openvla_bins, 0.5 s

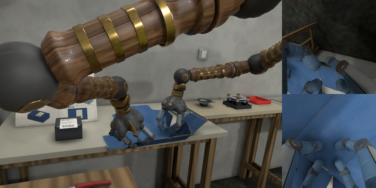R 144 184 1076, -21 96 17, -38 -24 89, 50, tips 0 -35 179, 34 0 179, 0 35 179, -35 0 179. L -28 215 864, 21 84 50, -36 54 -76, 15, tips 0 0 179, 34 0 132, 0 -34 132, -34 0 132. Base. Camera 457, 5 -97 -24

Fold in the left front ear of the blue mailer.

128 128 128 128 128 128 66 128 128 128 128 128 128 128 128 128 128 128 128 139 93 165 108 146 122 20 128 128 128 128 128 128 128 128 128 128 128 128 128 128 128
